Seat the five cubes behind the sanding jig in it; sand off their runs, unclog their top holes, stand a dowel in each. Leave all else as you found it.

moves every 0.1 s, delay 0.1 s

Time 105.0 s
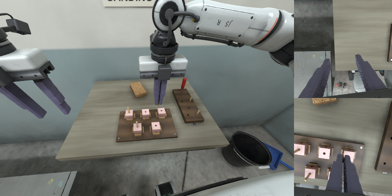C544 R507571315501600500600499508005e583515306 L429561295500600500598500521057e375516247 E488544

R475507494
R489506497
R496502500
hold
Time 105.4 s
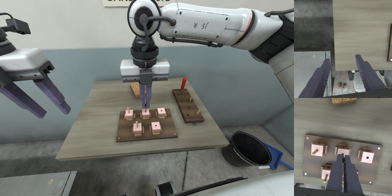C544 R497573313500600500600500508005e572514309 L429561295500600500598500521057e375516247 E488544

hold
R501503500
R501505500
R500506501
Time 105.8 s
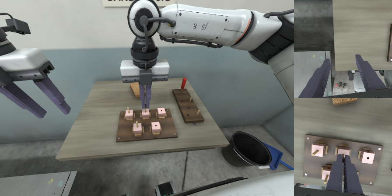C544 R497574313500600500600500508005e572514309 L429561295500600500598500521057e375516247 E488544

R500505500
R500505500
R500506500
R500507500
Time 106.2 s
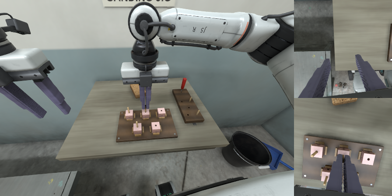C544 R497575314500600500600500508005e572515310 L429561295500600500598500521057e375516247 E488544

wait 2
R500503500
R500499500
R500497500
R500495499
